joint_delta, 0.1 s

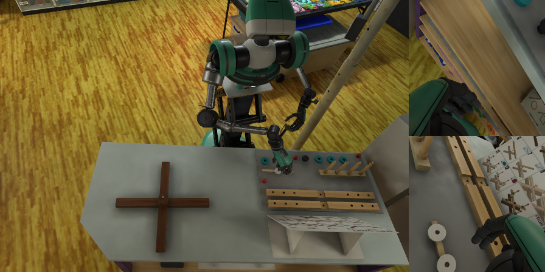R joints 45 23 -52 99 31 -74 27, 516 -10 927, -1 -1 -100, 89 45 -1, 57, tips 15 11 124, 23 83 126, 6 82 125, -10 40 66, -21 40 59. L joints -55 26 22 134 67 -53 62, 238 215 860, 12 -90 -41, -58 -40 71, 56, tips 15 -11 124, 21 -82 125, 4 -83 125, -12 -82 121, -28 -85 109. Torso joints 323. Base. Camera 1022 -663 2077, -55 23 -80, 29 95 8

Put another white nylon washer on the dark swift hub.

R503486491493503504488501t500500500i500499500m500499500r500500499l500500500 L500500500500499500500499t500500500i500499500m500500500 B500500500
